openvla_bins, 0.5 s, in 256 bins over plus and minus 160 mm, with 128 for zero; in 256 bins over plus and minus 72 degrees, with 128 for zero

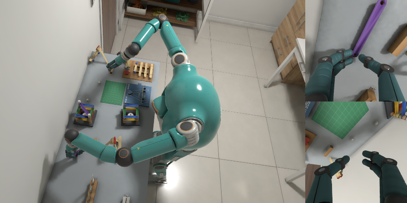R -266 -223 1600, -65 36 66, -58 33 -75, 30, tips 0 -24 145, 12 23 146, -12 22 146. L -442 306 1415, -16 57 81, 94 -17 30, 13, tips 0 14 143, 12 -16 145, -12 -15 145. Base. Camera 1421, 14 -57 -81

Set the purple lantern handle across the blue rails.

128 128 128 128 128 128 61 128 128 128 128 128 128 128 128 128 126 136 140 128 128 128 48 128 133 130 128 125 129 128 124 129 128 128 128
